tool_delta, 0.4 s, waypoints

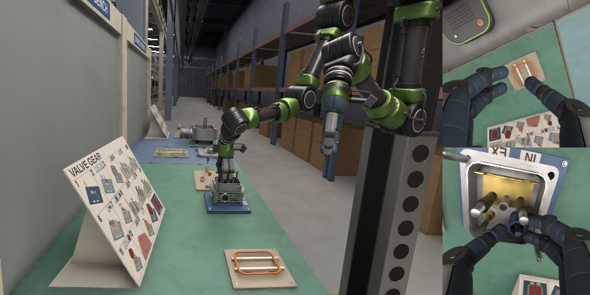R 27 326 1058, 0 100 0, 38 0 -92, 20, tips 0 -20 146, 12 19 146, -12 15 145. L 256 118 661, 0 100 0, -39 0 -92, 20, tips 0 19 145, 12 -18 146, -12 -18 147. Base. Camera 437, 1 19 98, 100 -6 0

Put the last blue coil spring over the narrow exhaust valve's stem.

R500501462500500500503t500500500i500500500m500504502 L500500500500500500499t500500500i500500500m500500500
